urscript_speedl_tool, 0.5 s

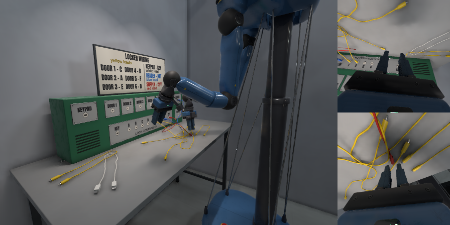R 154 300 1065, 10 98 -17, 85 0 53, 18. L -62 169 752, -34 88 33, -70 0 -72, 30. Base. Camera 1157, 0 17 99, 100 2 0

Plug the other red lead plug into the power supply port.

speedl(in_tool([-0.002, -0.002, 0.074, -0.02, -0.12, -0.11]), a=5) # right
rq_move(205) # right
speedl(in_tool([0.000, 0.000, 0.000, 0.00, 0.00, 0.00]), a=5) # left
rq_move(174) # left
set_base([0.000, 0.000, 0.000])
